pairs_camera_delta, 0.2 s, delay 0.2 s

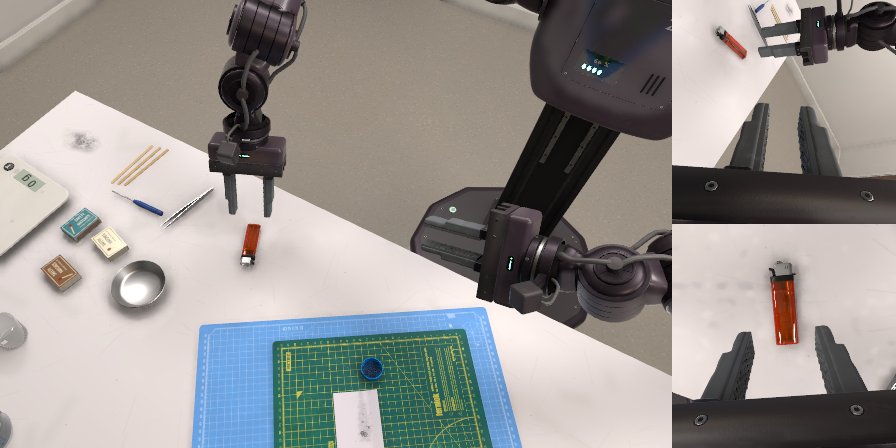R -139 -28 848, -6 81 58, -100 -8 2, 46. L 126 14 665, -81 -24 54, 6 -94 -32, 22. Camera 765, 3 -55 -83

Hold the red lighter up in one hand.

R: position x=-4 y=+40 z=+19 rotation rx=-0.1 ry=-0.2 rz=-0.1 grip=-6 | L: position x=+0 y=+0 z=+0
